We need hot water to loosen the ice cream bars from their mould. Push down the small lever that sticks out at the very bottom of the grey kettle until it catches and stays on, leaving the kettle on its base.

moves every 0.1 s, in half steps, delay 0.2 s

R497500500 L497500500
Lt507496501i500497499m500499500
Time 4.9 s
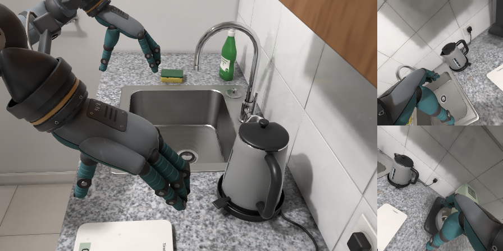C536 R486576320500600500600500510096t515488623i521606624m504606625r487607622l472604602e424567278 L470585421500600500400500490096t515512623i521394624m504394625r487393622l472396602e417570471

Lt537474501i501491496m500491499r500496499
R497498503 Lt558443487i503475486m500478495r499487495l497496497
Lt550418467i505470479m500461483r497472485l494491493
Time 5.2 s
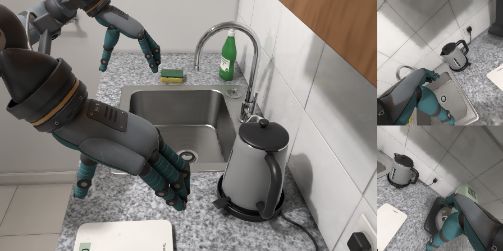C536 R486576320500600500600500510096t515488623i521606624m504606625r487607622l472604602e424567278 L470585421500600500400500490096t520509624i521393624m504393625r487393622l472396602e417570471

Lt510412453i505472478m500465479r496470480l490484486
Lt485439464i503484485r496479484l491484485
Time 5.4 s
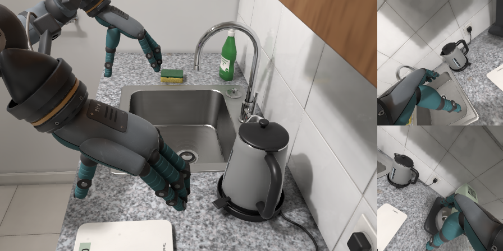C536 R486576320500600500600500510096t515488623i521606624m504606625r487607622l472604602e424567278 L470585421500600500400500490082t565475619i523379617m504377623r487384619l471395602e417570471

Li501495495m500491491r498491492l494492492
Lt489491496i498503503m500498499
